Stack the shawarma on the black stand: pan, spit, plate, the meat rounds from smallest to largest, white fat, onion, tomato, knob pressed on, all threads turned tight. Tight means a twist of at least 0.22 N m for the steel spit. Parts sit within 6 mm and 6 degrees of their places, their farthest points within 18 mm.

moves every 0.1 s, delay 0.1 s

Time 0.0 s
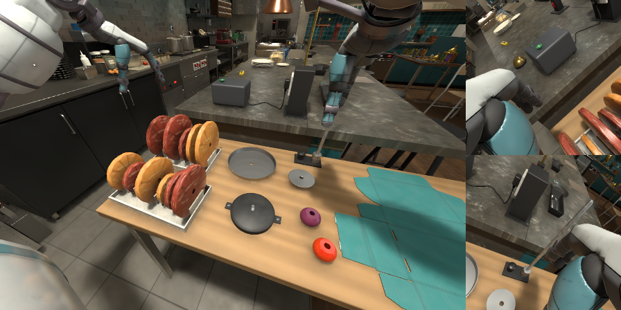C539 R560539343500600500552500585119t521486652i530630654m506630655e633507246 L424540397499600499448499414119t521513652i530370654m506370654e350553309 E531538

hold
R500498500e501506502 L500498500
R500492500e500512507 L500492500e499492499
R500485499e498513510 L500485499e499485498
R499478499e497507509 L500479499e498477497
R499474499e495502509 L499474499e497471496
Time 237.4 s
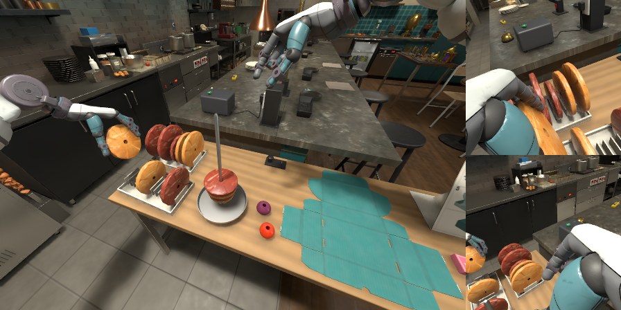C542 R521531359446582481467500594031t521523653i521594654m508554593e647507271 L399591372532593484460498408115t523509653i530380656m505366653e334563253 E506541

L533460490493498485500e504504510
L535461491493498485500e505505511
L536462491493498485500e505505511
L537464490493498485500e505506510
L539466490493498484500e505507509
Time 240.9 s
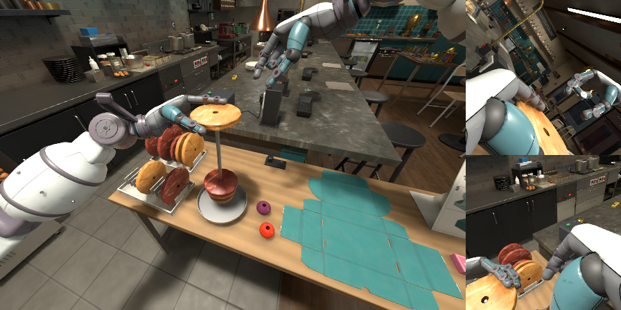C542 R521531359446582481467500594031t521523653i521594654m508554593e647507272 L487553345594500465465508407116t523509653i530380656m505366653e356604264 E506541

L500506500500500501500t499500500i500499500m500499500
Lt500501500
Lm500500499
Lt499500500i499499500m500501499
Lt499501500i499498500m500500499
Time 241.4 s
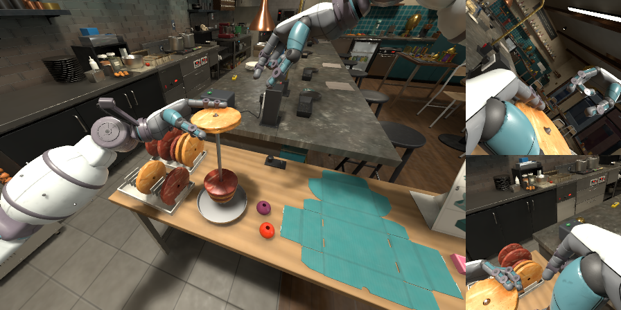C542 R521531359446582481467500594031t521523653i521594654m508554593e647507272 L487555345594500465465508407119t524511653i531379656m505362653e356605263 E506541

Lt499505498i499493498m501497497
Lt498510494i499481492m501494494
Lt498513492i499478489m501491491
Lt499512492i500481488m500491492
Lt499507496i500490493m500496497
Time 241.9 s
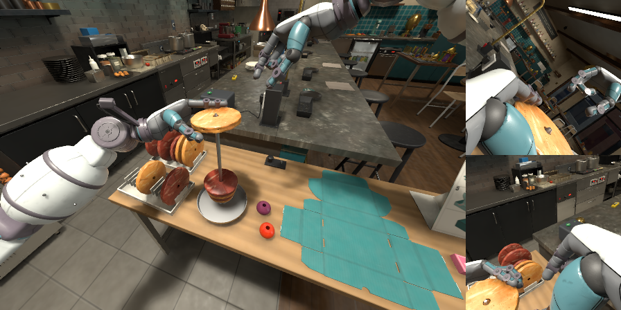C542 R521531359446582481467500594031t521523653i521594654m508554593e647507271 L487555345594501465465508407119t522521647i530362650m506356646e356605263 E506541

Lt500503498i500499498m500500501
R492502497t500504500i500497500 L495500502i500502501m500502502
R479506493t500505500i500496500 L485500505i500501500
R464510488i500496500 L477501509501500503500t500504498i500497498m500499499
R453512485i500497500e482486517 L473500513503500509500i500497497
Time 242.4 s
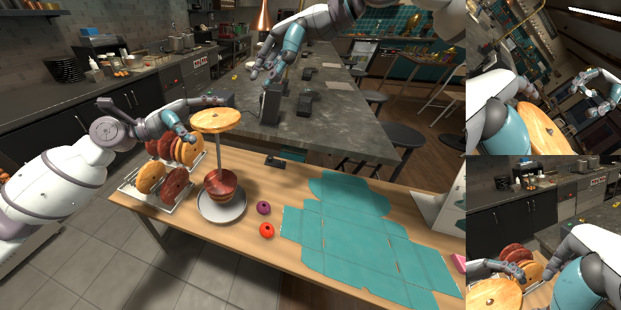C542 R516533357446582481467500595026t521526653i522591655m508554593e644506274 L484555346594501465465507407119t522529643i530355644m506353644e354604261 E506541

R447514483t501508499i501491499m500500497e477482520 L473501516505500514500i500498498
R448516482t500501500i500499500m500501500e475483521 L475504519507500517500
R460523485t501506499i501494499m500500499e480491518 L477510523507499519500
R477528491t500497500i500503500m500500502e487499513 L478512527507499519500
R491530497e496507508 L477515530507499519500
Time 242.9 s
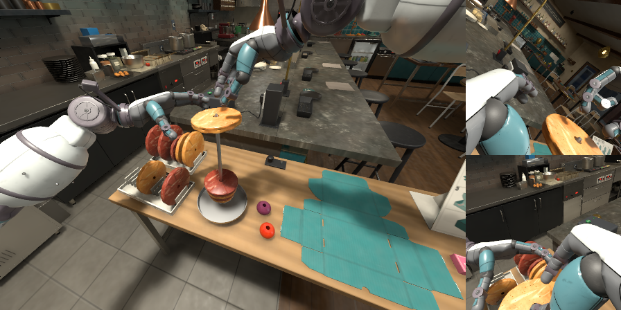C542 R494541349446582481467500594019t522531653i523586654m509554592e635500283 L472559354590526466463507407119t522532641i530353642m506352643e350593265 E506541

R498526500t499496501i499504501e500509505 L478518532506500519500
R501529500e501511504 L477521535506499519500
R501537500e500512505 L476522537507499519500
R501546501t498498500 L476525538507499520500
R501549501t498497500 L476524539507499519500
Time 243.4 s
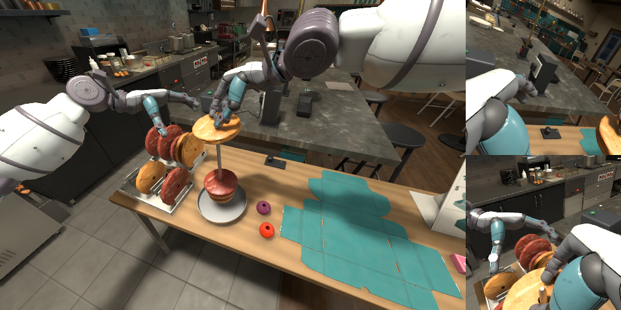C541 R491556349446582481467500594021t523530653i523588655m509554593e634504286 L459570372577557471461505408119t521532641i530353642m506352643e351585274 E506541

R502551501e500524509 L478526539507499519500
R502551501t497497500e499524509 L478527539507500519500
R501551500i499502500e499525509 L479527537508500520500
R501551500t496497500e499527509 L480527536508499520500
R501551500 L482527534507499519500
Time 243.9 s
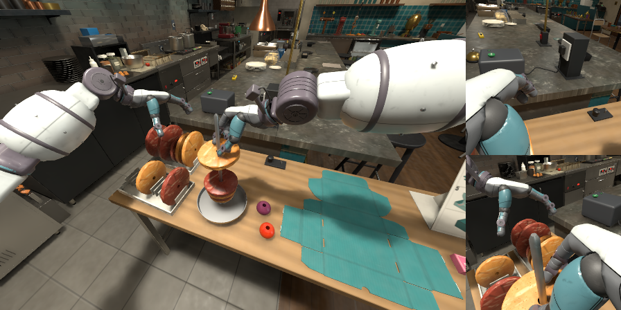C542 R491580349446582481467500594022t523528653i523587655m509554593e634516290 L446585392553582480460503408119t521532641i530353642m506352643e356581285 E506541

R501550501t496497500 L484527532507499519500
R502547501 L486528529508499520500
R502539501t497497500i499502500e498526505 L488526526508499520500
R502529501t497495500i499505500 L491525520507500519500
R501521500t497495500i498505500 L494524515507500519500
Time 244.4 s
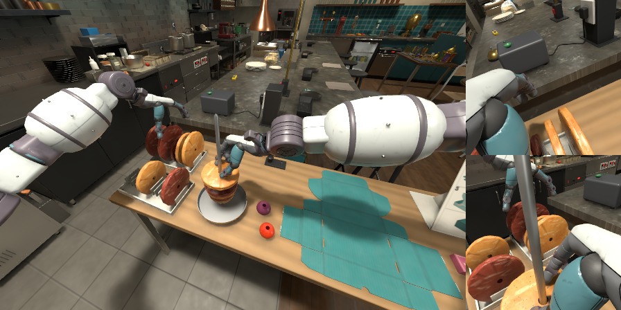C542 R491605349446582481467500594024t521527653i522588655m509554593e633532294 L435601410519598493460501408119t521532641i530353642m506352643e363579294 E506541

R500513500i498505500 L497521509507500516500
R500507500t499496501i499503500 L500516505506500513500
L501509502504500508500
Rt501504500i500497500m500500499 L501504500
Rt501510499i501491499m500500496
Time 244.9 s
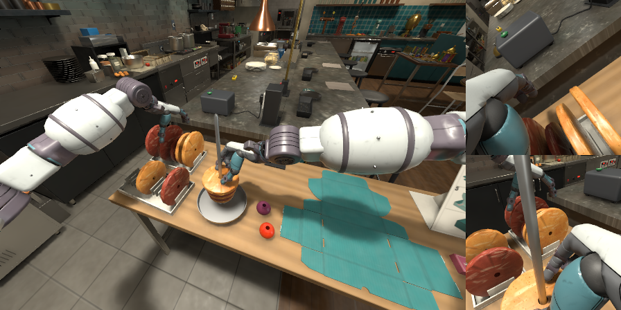C542 R491609349446582481467500594029t520524654i522593655m509554593e633535295 L433609414497600501460500408119t521532641i530353642m506352643e364580296 E506541

Rt502515497i502485498
Rt501511498i501489498
R505495503t500504499i500496499m500500499 L500505501
R512484505t499494501i499506501m500500501 L500514502
R520473507t499488502i498512502m500500503e509470487 L500519502
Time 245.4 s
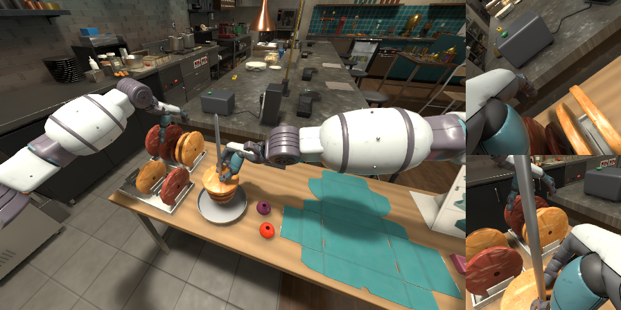C542 R492608349446582481467500594010t522536651i523580653m509554589e635533293 L433611414497600501460500408119t521532641i530353642m506352643e365581295 E506541

R526465509t499488502i498512502e513463482 L500520501
R529459511t500492501m500500503 L500519500e499504498
R531460510 L501521499
R531456512 L500515501
R531459511 L500521499
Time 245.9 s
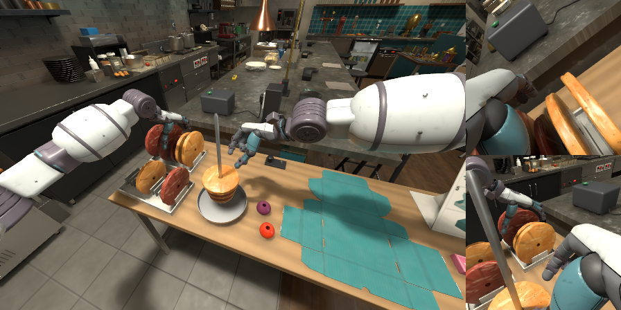C542 R505590353446582482467500595030t521523653i521593655m509554593e641518284 L433619415497600502460500408119t521532641i530353642m506352643e365582294 E506541

R528458510 L500520500
R525456509e511493482 L500519500
R521453508e509491484 L500518500
R515450505e506489487 L500519500
R509449503e502487491 L500518500
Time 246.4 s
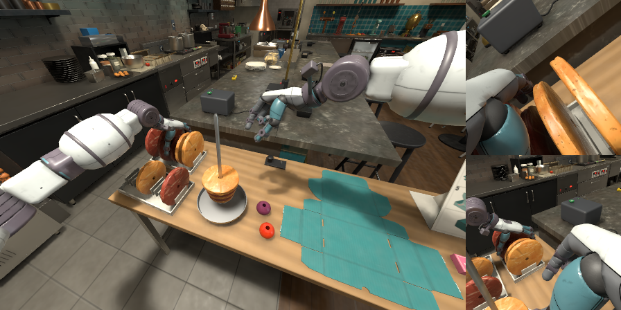C542 R519568358446582481467500595030t521523653i521593655m509554593e648514273 L433629415497600501460500408119t521532641i530353642m506352643e365586293 E506541

R503449501e498484495 L500515500m500501500
R500449501e496480496 L500508500t500496502i500503503m500504503
R499449500 L500505500t500493504i500507505m500507505
R500457500 Lt500490506i500510507m500510507
R500467500 Lt500491506i500511507m500511507
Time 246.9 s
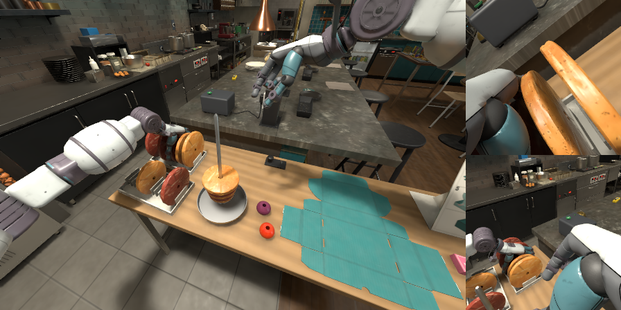C542 R521538359446582481467500595030t521523653i521593655m509554593e647504270 L433636415497600501460500408119t521527644i530357645m506357647e366589292 E506541

R500481501 Li500511507m500511507
R500492501 Lt500502499i500502501m500500499
Lt501500498i499502499m501501498
Lt501492501i499505500m501503499
Lt500484505i499516505m500513505
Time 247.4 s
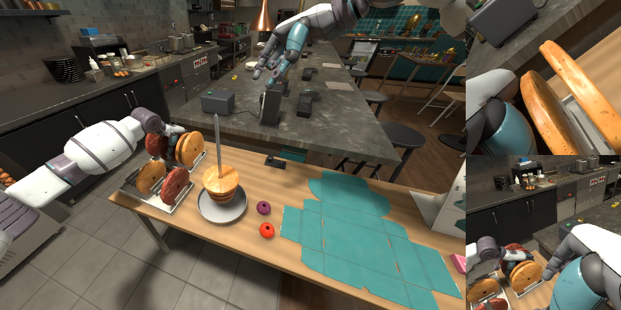C542 R521531359446582481467500594030t521523653i521593655m509554593e646503270 L433636415497600502460500408119t521523647i530366652m506363650e366589292 E506541

Lt500482505m500513505
Lm500514504
Lt500483504m501515503
Lm501517503
Li499502500m501518503
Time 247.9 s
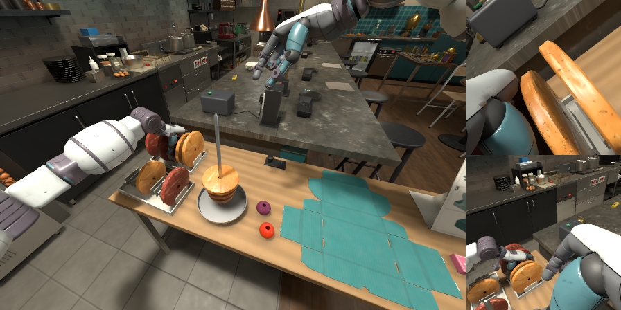C542 R521531359446582481467500594030t521523653i521593655m509554593e646503270 L433635415497600502460500408119t521514650i530379656m505364653e366589292 E506541

Lm501517503
L499496500
L499486500
L500472500t501486503i499502500m501518502
L500460500
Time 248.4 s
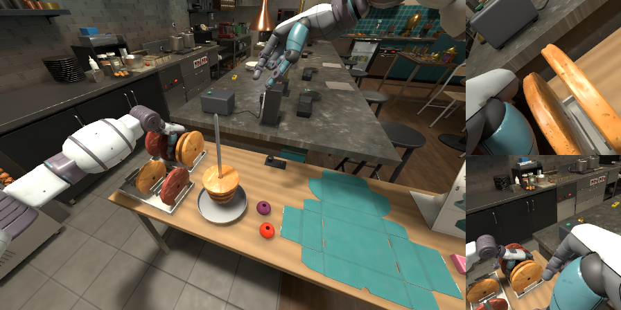C542 R521532359446582481467500594030t521523653i521593655m509554593e646503270 L433632414497600501460500409119t521513650i530381656m506365653e366588292 E506541

L499450500500499499500
L497444500499499498500t499488502i499502501m501517502
L496442500498499496500t496495500i499498500m502514502e496478507
L494444499497499494500t495499499i499496499m502512502e496478507
Re500497499 L493444498496499492500t496501499i499494498e496480505
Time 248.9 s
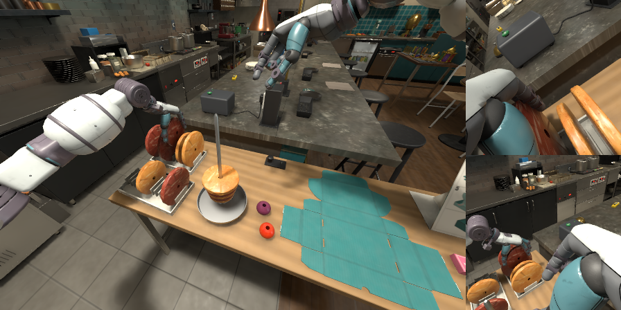C542 R521531359446582481467500594030t521523653i521593655m509554593e646503270 L431603414502600499461500408119t523512651i530380656m505364653e364577296 E506541

L494444496496499491500t497502499i499493498m502511502e498482505
L496444493496499490500t498495501i499499500m502515502e499483506
L498444492495499489500t499486503i499507502m501515502e499484505
L501446490495500488500t499483504i499509503m501515502e500485505
L504446488495500487500m501516502e500486504
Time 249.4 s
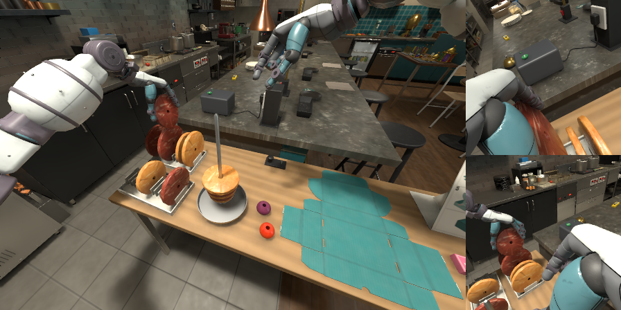C542 R521531359446582481467500594030t521523653i521593655m509554593e646502270 L430577411519598492462500407119t521515650i530378656m505365654e363570298 E506541

L507447485494499486500i499503501e500489503
L510450482493499485500t499483503i499500500m502517502e500491503
L514452480493499484500e500494502
L518455478493499483500e499496500
L521458475493500482500
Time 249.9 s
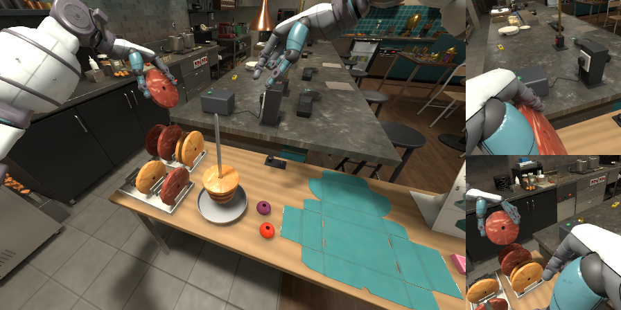C542 R521531359446582481467500594030t521523653i521593655m509554593e646502270 L437551402544588483464500407119t521513651i530381657m505365654e363564300 E506541

L524461473494500482500
L527467471493499482500
L529472470493499482500
L531478468493500481500
L533483467493500481500
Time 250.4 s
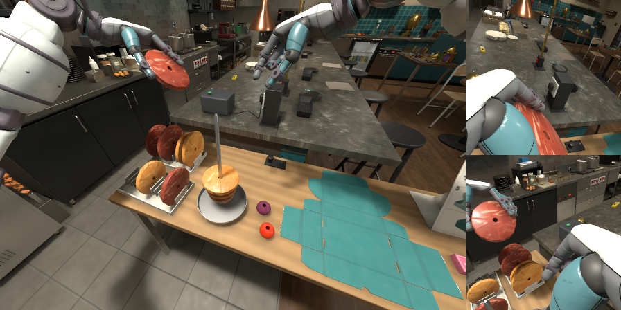C542 R521531359446582481467500594030t521523653i521593655m509554593e646502270 L451532387569568475465501406119t521513651i530381657m505365654e362567298 E506541

L534489466493500481500
L535494465493501481500e495524484
L536502463493501481500
L537509462493500482500
L536517463493500482500
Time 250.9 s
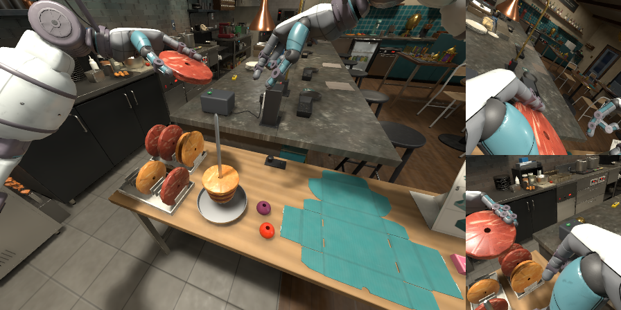C542 R521531359446582481467500594030t521523653i521593655m509554593e646502270 L473529366588536468465501406119t521513651i530381657m505365654e359582288 E506541

L534524464493501482500
L530531466493501483500
L526534468494501484500
L520531474495501487500
L514524482496501490500
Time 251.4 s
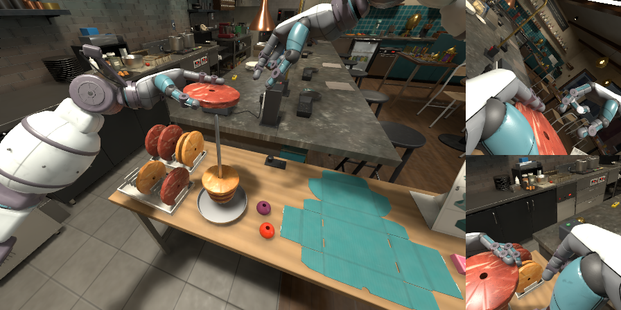C542 R521531359446582481467500594030t521523653i521593655m509554593e646502270 L487541350593508465465501406119t520513651i530381657m505365654e359599276 E506541

L507514491497500494500
L503506496
hold
L500499500500501500500
hold
